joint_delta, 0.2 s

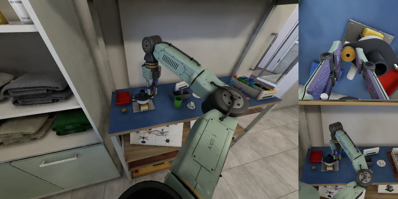R joints 45 105 -71 88 105 -109 -168, 747 3 110, 0 0 -100, -57 82 0, 24. Torso joints 570. Camera 242 2 451, 78 2 -63, 3 -100 0

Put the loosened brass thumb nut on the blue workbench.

R499500501499500499475494
